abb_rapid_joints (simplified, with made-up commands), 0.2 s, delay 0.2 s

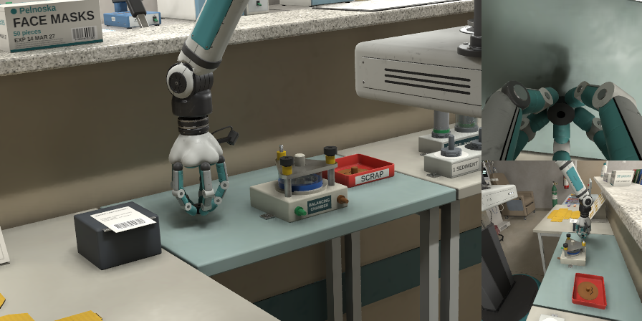R joints -22 65 81 0 34 -112, 614 223 40, 0 0 -100, -70 72 0, 21, tips 0 -19 147, 18 -5 146, 11 15 146, -11 14 147, -19 -7 146. Torso joints 799. Base. Camera -678 972 532, 81 -53 -26, -56 -82 -6
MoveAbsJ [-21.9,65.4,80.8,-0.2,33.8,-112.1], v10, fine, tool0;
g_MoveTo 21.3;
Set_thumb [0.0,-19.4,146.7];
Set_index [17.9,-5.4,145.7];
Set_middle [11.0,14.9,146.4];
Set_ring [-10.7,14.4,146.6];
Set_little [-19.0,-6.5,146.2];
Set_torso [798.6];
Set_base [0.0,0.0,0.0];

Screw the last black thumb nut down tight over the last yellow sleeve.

MoveAbsJ [-17.8,53.3,90.0,-0.1,36.4,-128.9], v300, fine, tool0;
g_MoveTo 6.8;
Set_thumb [0.0,-10.4,141.8];
Set_index [7.1,-2.4,140.3];
Set_middle [3.6,5.6,140.1];
Set_ring [-3.8,4.9,140.7];
Set_little [-8.9,-3.1,141.1];
